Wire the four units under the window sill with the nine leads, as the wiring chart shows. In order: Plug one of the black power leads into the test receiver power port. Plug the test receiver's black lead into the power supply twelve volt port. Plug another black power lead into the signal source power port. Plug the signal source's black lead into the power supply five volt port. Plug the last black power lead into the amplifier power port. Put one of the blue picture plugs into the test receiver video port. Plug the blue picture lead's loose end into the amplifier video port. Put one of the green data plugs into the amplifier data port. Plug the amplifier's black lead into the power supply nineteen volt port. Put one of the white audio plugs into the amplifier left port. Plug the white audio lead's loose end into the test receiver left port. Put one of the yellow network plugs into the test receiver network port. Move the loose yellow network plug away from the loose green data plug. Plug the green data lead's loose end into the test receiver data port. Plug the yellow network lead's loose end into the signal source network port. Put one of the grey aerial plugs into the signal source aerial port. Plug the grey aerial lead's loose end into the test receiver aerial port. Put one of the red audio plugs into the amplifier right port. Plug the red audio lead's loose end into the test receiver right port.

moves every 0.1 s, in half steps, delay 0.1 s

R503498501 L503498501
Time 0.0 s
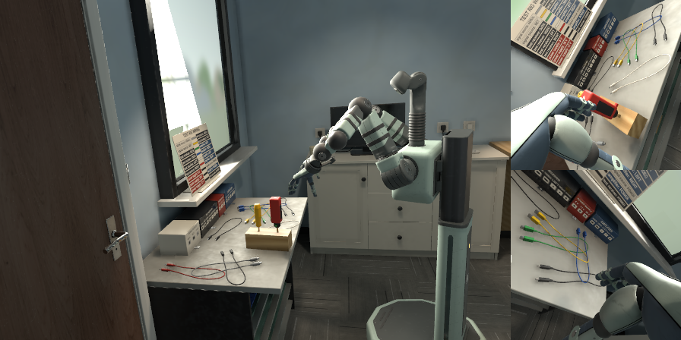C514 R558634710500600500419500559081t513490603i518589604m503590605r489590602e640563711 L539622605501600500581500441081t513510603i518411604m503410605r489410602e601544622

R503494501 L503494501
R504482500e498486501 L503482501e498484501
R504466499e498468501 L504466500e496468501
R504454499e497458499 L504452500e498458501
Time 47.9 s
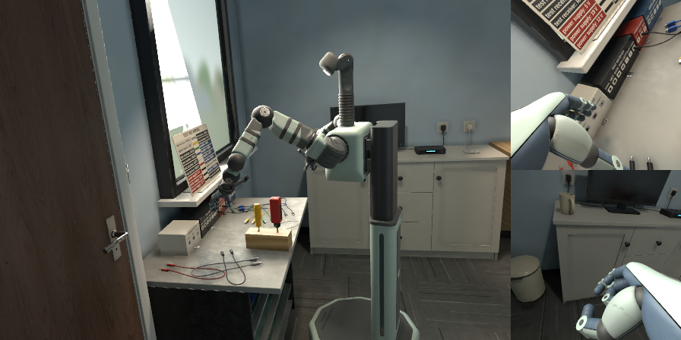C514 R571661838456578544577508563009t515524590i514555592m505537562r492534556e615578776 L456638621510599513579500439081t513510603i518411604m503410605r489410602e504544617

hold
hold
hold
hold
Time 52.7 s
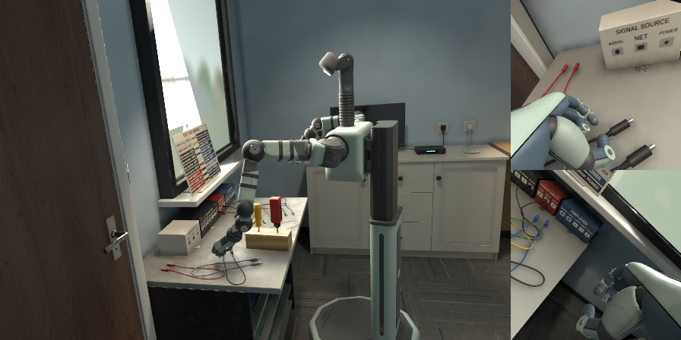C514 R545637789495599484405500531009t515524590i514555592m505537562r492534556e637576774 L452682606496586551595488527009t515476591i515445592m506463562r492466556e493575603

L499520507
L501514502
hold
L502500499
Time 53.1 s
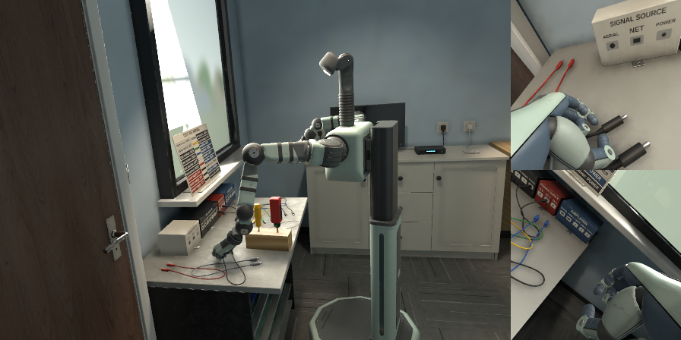C514 R545637789495599484405500531009t515524590i514555592m505537562r492534556e637576774 L451685607496586551595488527009t515476591i515445592m506463562r492466556e492578603

hold
hold
L502500499
L501502497
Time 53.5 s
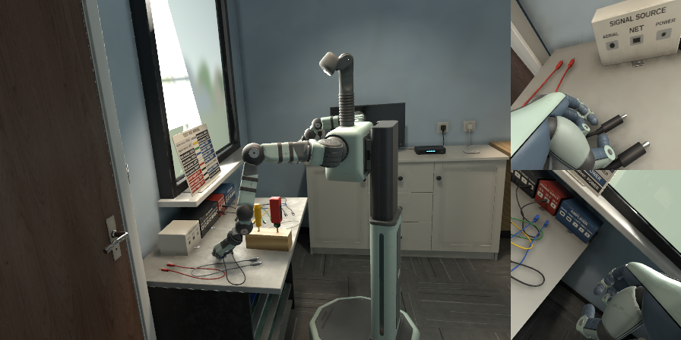C514 R545637789495599484405500531009t515524590i514555592m505537562r492534556e637576774 L451685607496586551595488527009t515476591i515445592m506463562r492466556e492578603

L501504497
L502504499
L502504499
L502504499
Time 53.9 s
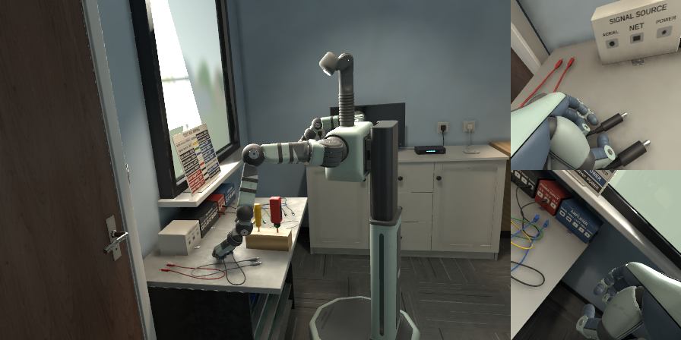C514 R545637789495599484405500531009t515524590i514555592m505537562r492534556e637576774 L451686607496586551595488527009t515476591i515445592m506463562r492466556e492579603

L502504499
L502504499t500499500i500501500
Lt500495500i500504501
hold
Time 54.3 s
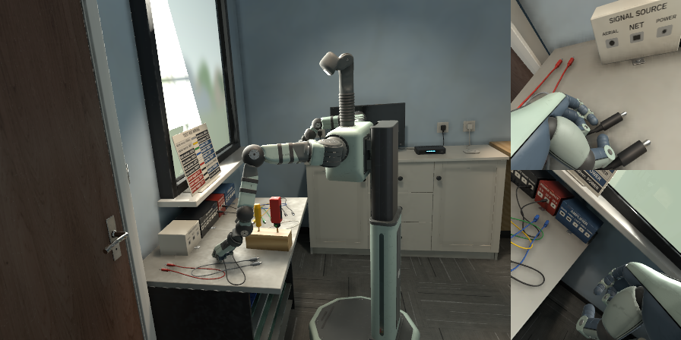C514 R545637789495599484405500531009t515524590i514555592m505537562r492534556e637576774 L451686607496586551596489527007t515474591i515447591m506463562r492466556e492580603

Li500504501
Li501504501
Li501505501
Lt500498500
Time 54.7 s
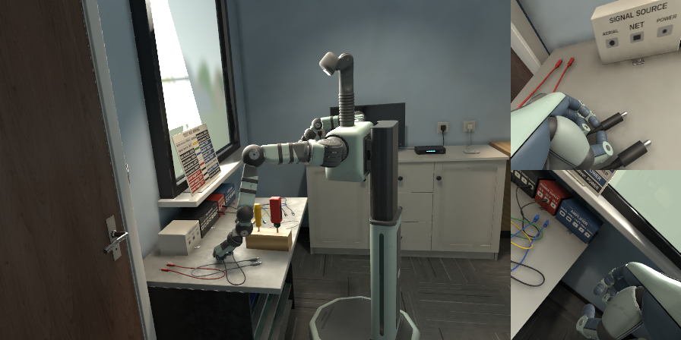C514 R545637789495599484405500531009t515524590i514555592m505537562r492534556e637576774 L451686607496586550596489527001t515471591i516451592m506463562r492466556e492580603

Lt500497500i500505500
Lt500500499i500501499
Lt500497498i500504498m500500499r500500499
L502504499t501494497i501506497m500500497r500500497
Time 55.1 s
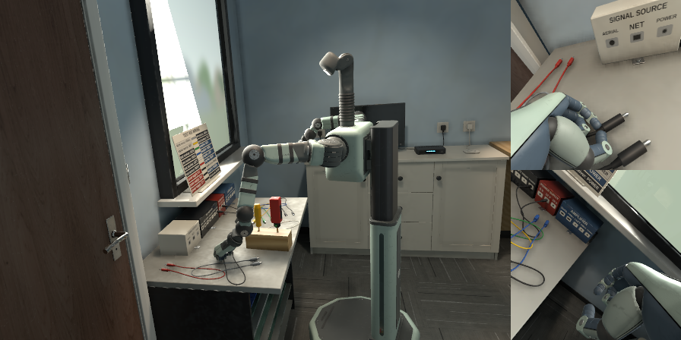C514 R545637789495599484405500531009t515524590i514555592m505537562r492534556e637576774 L451686607496586551595489527000t514471591i516454592m506463562r492466556e492580603

Lt501493497
Lm500500497
L502504499m500500497r500500498
Lr500500498
Lm500500497r500500498
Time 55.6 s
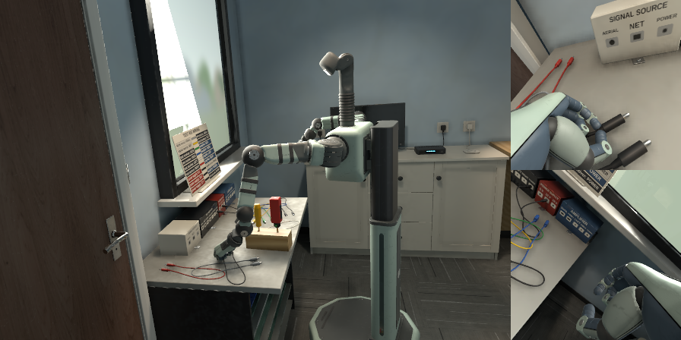C514 R545637789495599484405500531009t515524590i514555592m505537562r492534556e637576774 L451686607496586551596489527000t515470591i516456591m506463559r492466553e492580603

hold
Lm500500497r500500498
hold
hold
Lm500499498r500499498
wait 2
L504496499i501506497r500499499
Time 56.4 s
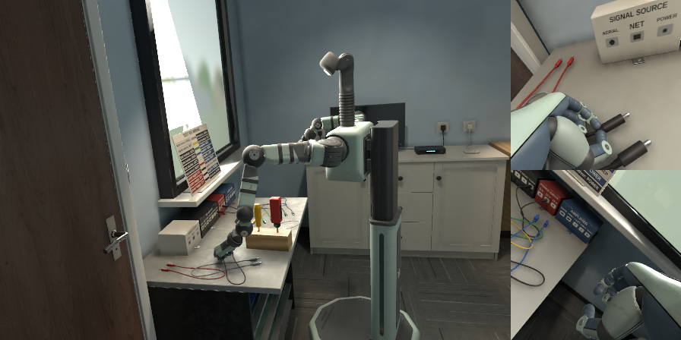C514 R545637789495599484405500531009t515524590i514555592m505537562r492534556e637576774 L451686607496586551595489527000t515470591i516456591m506462553r492465548e492580603

L504486499t501492496i501507497
L500470500i501506497r500499499
L502458499t501495498i501504498
L502454499i501503498m500500501
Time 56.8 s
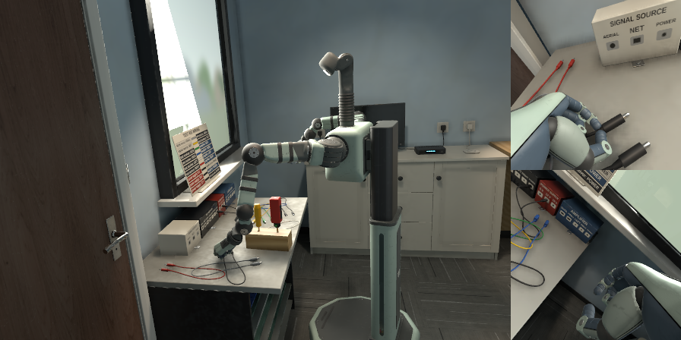C514 R545637789495599484405500531009t515524590i514555592m505537562r492534556e637576774 L451682607496586550595488527000t514470591i516456591m506462553r492464547e493574604

L500456500r500500501
L500474500m500501502
Lr500500502
hold
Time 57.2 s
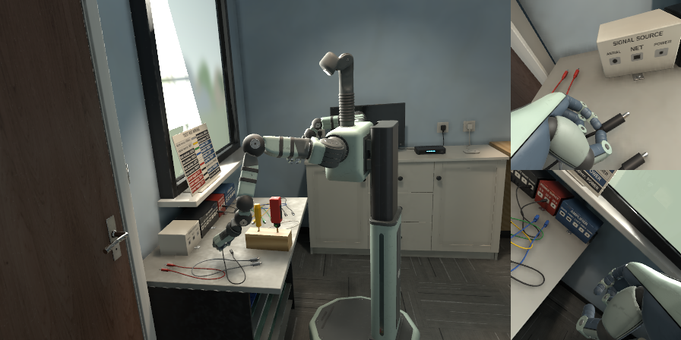C514 R545637789495599484405500531009t515524590i514555592m505537562r492534556e637576774 L451675607496586550595488527000t515470591i516455592m506462554r492464547e494569604

hold
hold
L485494517
L465490536
L451484550
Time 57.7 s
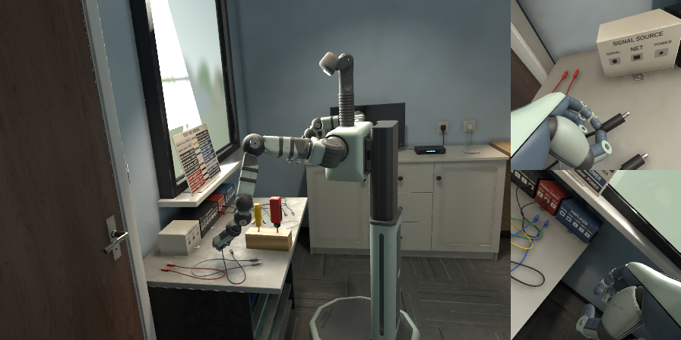C514 R545637789495599484405500531009t515524590i514555592m505537562r492534556e637576774 L449675610496586551596488527000t515470591i516455592m506463555r491464549e494568607

L448480558
L447476562
L452474562
L458470568
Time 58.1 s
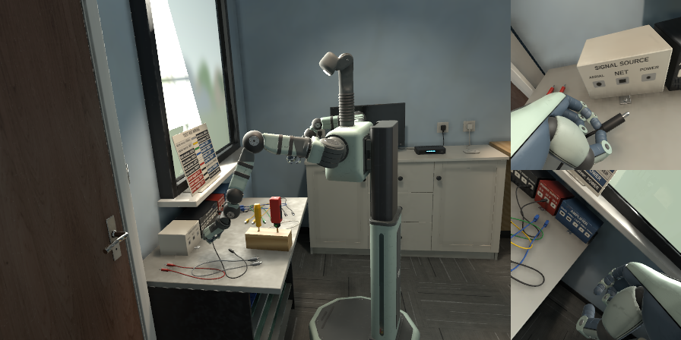C514 R545637789495599484405500531009t515524590i514555592m505537562r492534556e637576774 L437670623496586551596488527000t515470591i516455592m506463555r491464549e494566614

L467466569500494500500
L480464568500476500500e517474564
L492466566498456501500
L504476552496440501500i500504498
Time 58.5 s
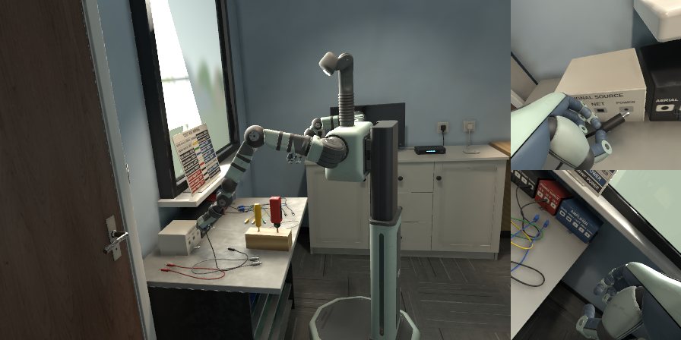C514 R545637789495599484405500531009t515524590i514555592m505537562r492534556e637576774 L431664638491586549591488539000t515470591i516455592m506463555r491464549e498560628

L516488535494434502500t500494497i500505497r500500499
L519498520494432500500i501506497m500499499
L519512510496430500500t501493496
L515528500496432500500t501492496i501507496m500499498r500500499
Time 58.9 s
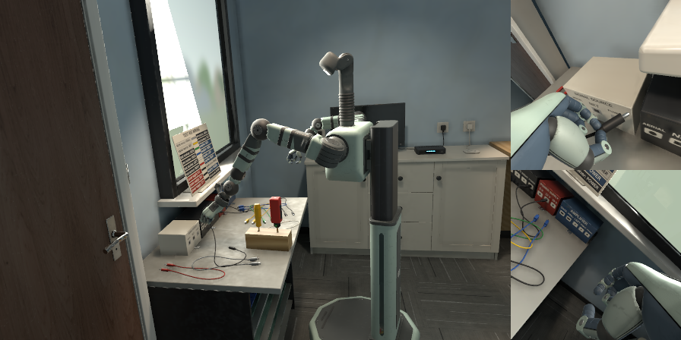C514 R545637789495599484405500531009t515524590i514555592m505537562r492534556e637576774 L432661645471588538566490574000t514470591i516455591m506463554r491464548e502560639

L512540493497438497500t501491495i501508495
L507544486497452499500
L502544484497466499500t501492496i501507496
L500540483497476499500t501495498i498504498
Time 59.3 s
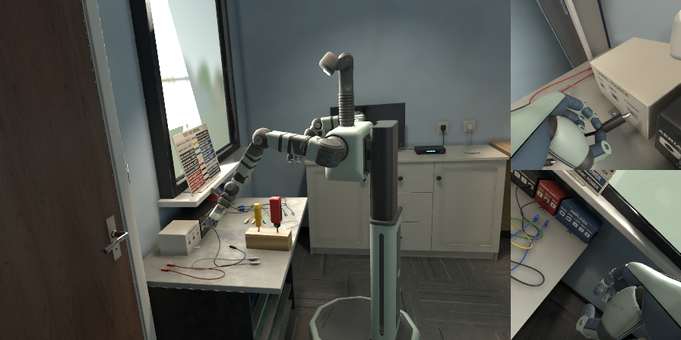C514 R545637789495599484405500531009t515524590i514555592m505537562r492534556e637576774 L434669644459589519527492596000t514469591i518456591m506462553r492464547e503572647

L499532486500484500500t502496498m500501501
L501518491r500500501
L500504496500498500500m500501502
hold
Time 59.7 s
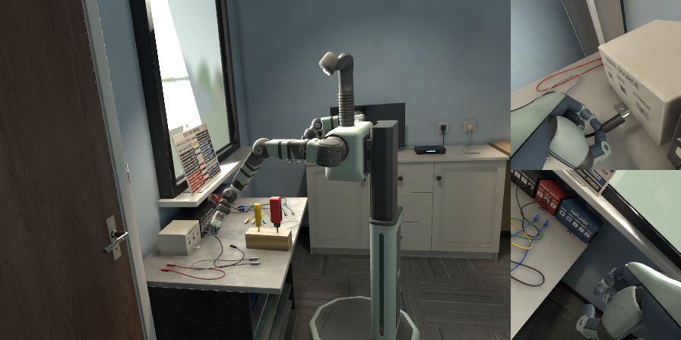C514 R545637789495599484405500531009t515524590i514555592m505537562r492534556e637576774 L434676641457589513514493599000t514470591i516456592m506463553r492464547e502582647

L501498497
hold
hold
hold
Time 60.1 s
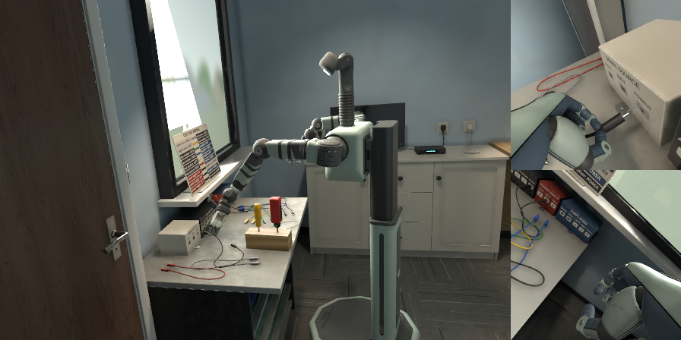C514 R545637789495599484405500531009t515524590i514555592m505537562r492534556e637576774 L434676641457590512514493599000t514470591i516456592m506463554r491464548e502582647

hold
hold
hold
hold
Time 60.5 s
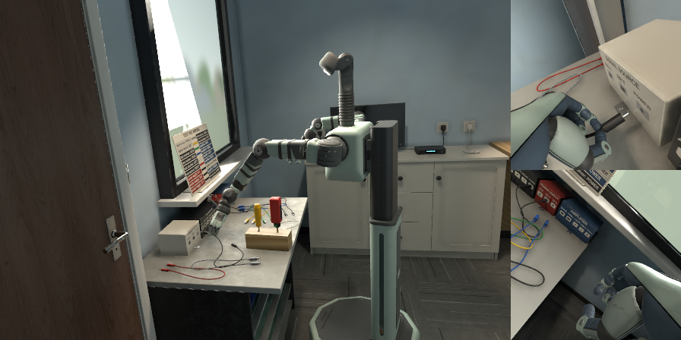C514 R545637789495599484405500531009t515524590i514555592m505537562r492534556e637576774 L434676641457590512514493599000t514470591i516456592m506463554r491464548e502582647

L496506500501502502500
L490510502
L488508503501502502500
L488504503
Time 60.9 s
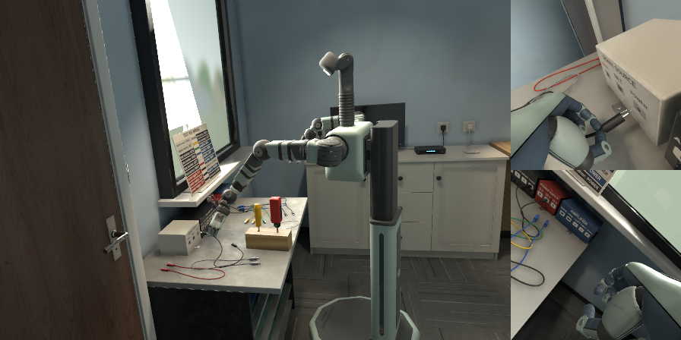C514 R545637789495599484405500531009t515524590i514555592m505537562r492534556e637576774 L432677642457589513515493599000t514470591i516456592m506463554r491464548e502585647

R501498497 L494500500
hold
hold
hold
L499498498501498497500
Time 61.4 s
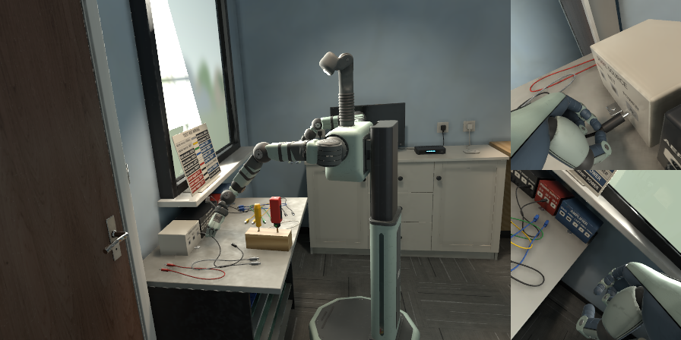C514 R545637789495599484405500531009t515524590i514555592m505537562r492534556e637576774 L431678643456589513515493599000t514470591i516456592m506463554r491464548e502586647

L497498499
L496498500501498497500
L496498500500498496500
L495498498
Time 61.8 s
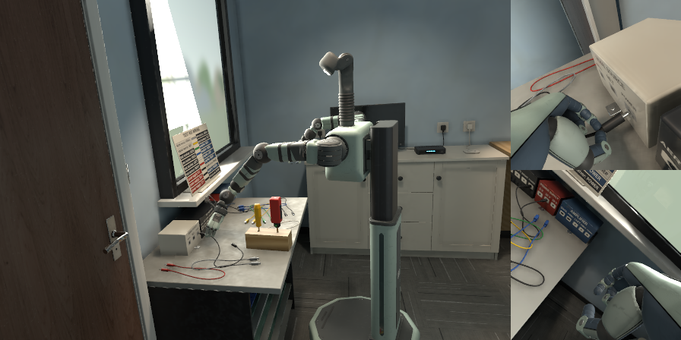C514 R545637789495599484405500531009t515524590i514555592m505537562r492534556e637576774 L430678643458590513514492599000t514470591i516456592m506463554r491464548e502587647

L495498498
hold
L497498499t501494498
Lt501493497i501505497m500499499
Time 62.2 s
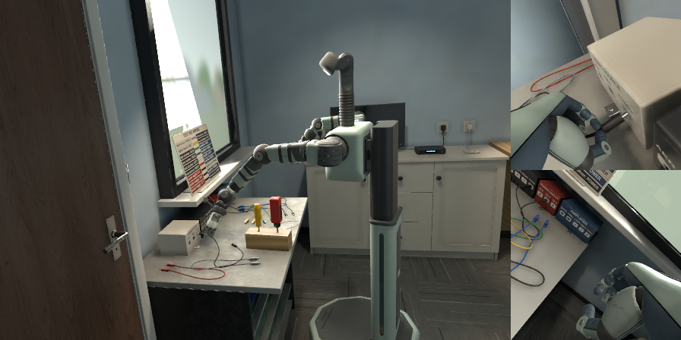C514 R545637789495599484405500531009t515524590i514555592m505537562r492534556e637576774 L429678643459590513513492599000t514470591i516456592m506463554r491464548e502588647

Li501506497r500500499
L499498498501500502500t502491495i502508495
L499496498502500506500t502490494i502510494m500500499
L499494498501500508500
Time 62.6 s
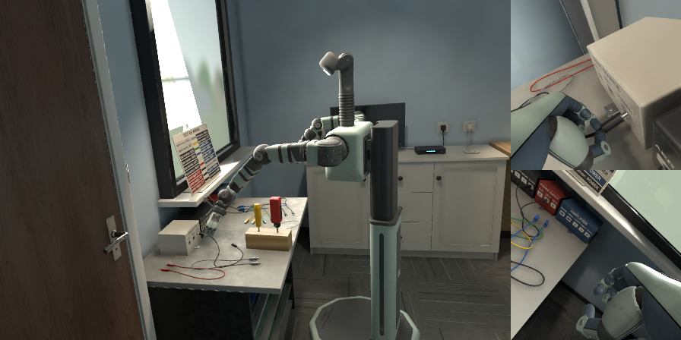C514 R545637789495599484405500531009t515524590i514555592m505537562r492534556e637576774 L429678643458590513513492599000t513469591i516456592m506462554r492464547e502588647

L499492496502500510500t502489494
L497492499502502510500
L497492499502502510500
L497490499502502510500
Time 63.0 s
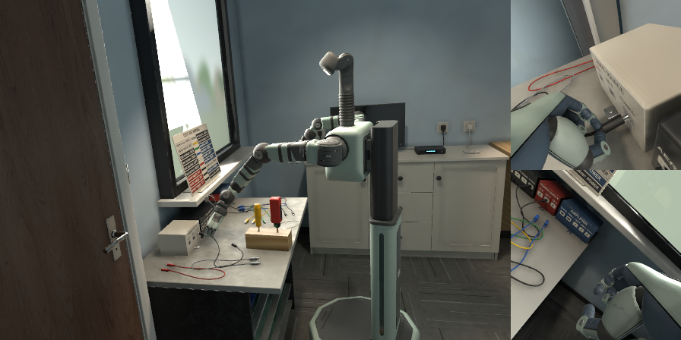C514 R545637789495599484405500531009t515524590i514555592m505537562r492534556e637576774 L429677643453587514515492599000t513469591i516455592m506462553r492464547e502586647

L497490499502502510500
L496492500502502510500
L492494501
L488494503500500504500
